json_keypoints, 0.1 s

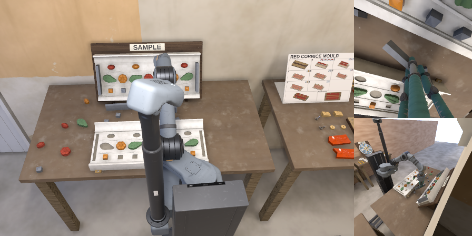R 640 107 107, 1 1 -100, 89 -45 1, 22. Base. Camera -488 156 1314, 64 -7 -76, -9 -100 2
{"arm": {"points": [638.6, 106.2, 226.6, 621.4, 116.5, 106.5, 659.1, 97.3, 106.8]}, "base": [0.0, 0.0, 0.000]}

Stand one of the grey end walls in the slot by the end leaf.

{"arm": {"points": [598.4, 74.0, 240.7, 585.8, 83.5, 120.6, 612.0, 63.8, 120.7]}}
